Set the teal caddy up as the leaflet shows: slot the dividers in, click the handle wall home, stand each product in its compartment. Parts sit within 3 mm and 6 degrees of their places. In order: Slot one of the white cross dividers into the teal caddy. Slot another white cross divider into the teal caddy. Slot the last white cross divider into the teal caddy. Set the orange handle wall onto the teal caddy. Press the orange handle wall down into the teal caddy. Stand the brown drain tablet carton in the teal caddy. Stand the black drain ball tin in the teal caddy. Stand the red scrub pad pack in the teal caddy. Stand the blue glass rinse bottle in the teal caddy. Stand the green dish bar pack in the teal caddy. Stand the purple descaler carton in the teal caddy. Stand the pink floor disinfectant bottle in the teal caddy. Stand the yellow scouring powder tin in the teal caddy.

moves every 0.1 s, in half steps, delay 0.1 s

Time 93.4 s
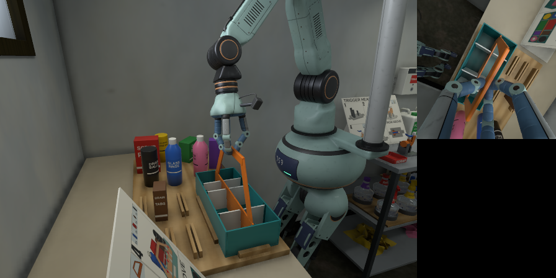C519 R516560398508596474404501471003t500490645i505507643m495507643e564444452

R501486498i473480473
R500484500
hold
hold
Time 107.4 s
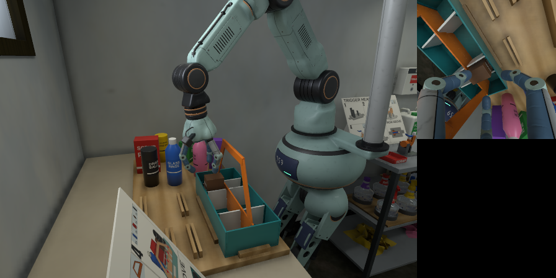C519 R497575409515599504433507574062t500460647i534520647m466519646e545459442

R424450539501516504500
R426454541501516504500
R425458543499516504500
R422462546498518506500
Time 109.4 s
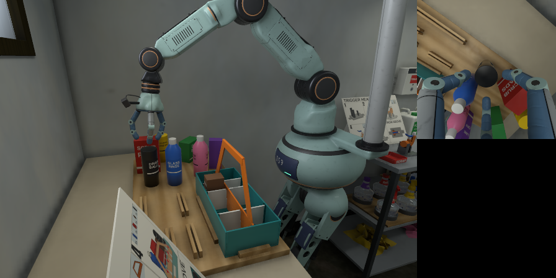C519 R449566441489598487464509593065t500460646i535520647m465520646e532465462

R499538498
R501546498
R500546500
R500538500
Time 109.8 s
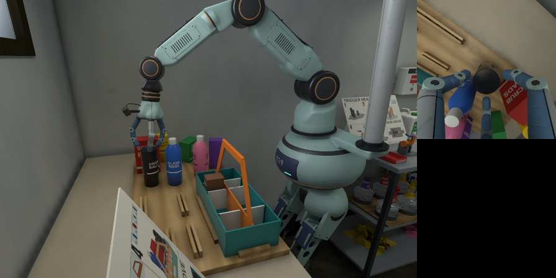C519 R449574441489598487464509593065t500460646i535520647m465520646e529467461

R500530500
hold
R502504501
hold
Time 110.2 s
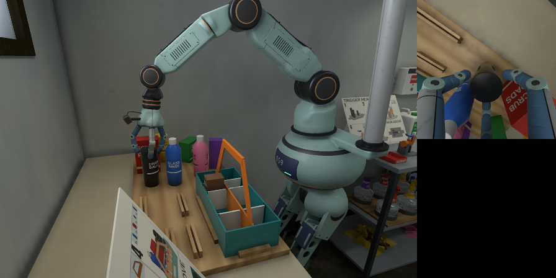C519 R449579441489598487464509593065t500460646i535520647m465520646e527470461

R500500500
Rt500506500i495497500m505497500
Rt500502500i497498500m502499500
Rt500508498i489494497m511494498
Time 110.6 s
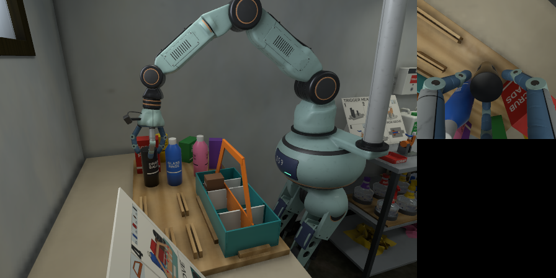C519 R449579441489598487464509593060t500462647i533519647m467519646e527470461

Rt500505500i495497500m504498500
Ri499500501m503498501
Rt500504500i493496499m506497499
Rt500511496i483490493m516491494
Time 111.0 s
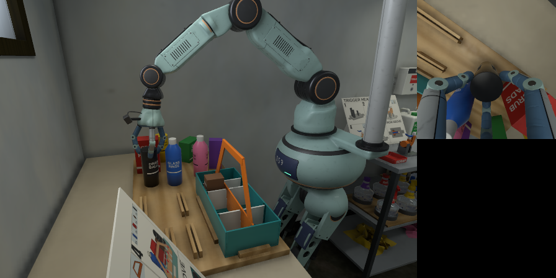C519 R449579441489598487464509593054t500466647i531518647m470517647e527470461

Rt500519493i474485488m524486489
hold
R500498500i476487489
R501494498
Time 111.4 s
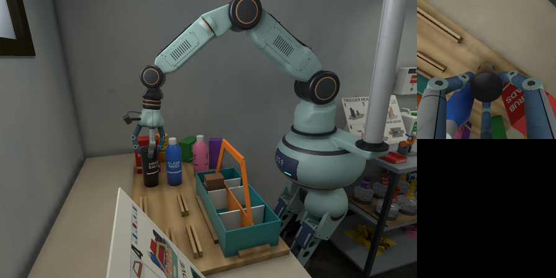C519 R449579441489598487464509593050t500467646i528516646m472516646e527470461

R500472494
R504446487500502500500
R514428467500504500500
R526422447500504500500
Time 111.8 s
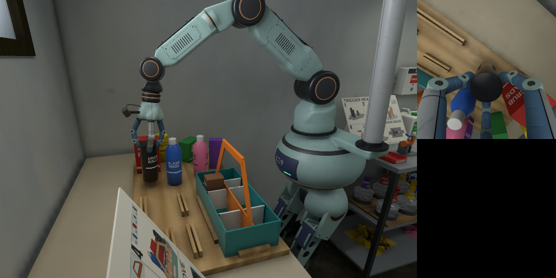C519 R449571438489598487465509593050t500467646i528517646m471516646e530467461

R545428438500504500500
R563438441
R582452453500502500500
R594468469
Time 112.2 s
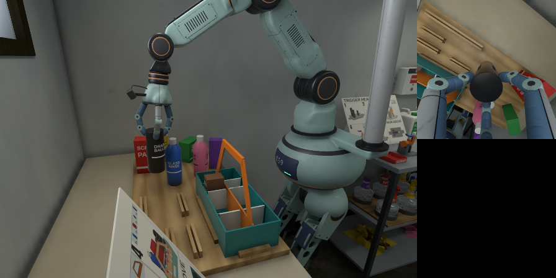C519 R461556426488598487467508594050t500467646i528517646m471516646e541457457

R601484481499502498500
R607496489499504498500
R606506495i477486490m524488490
R597514495501502498500
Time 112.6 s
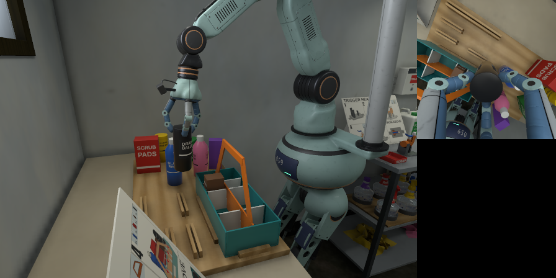C519 R484554422488598487470509595050t500467646i528517646m471516646e557446458

R577516493501502498500
R552514492
R526508495
hold
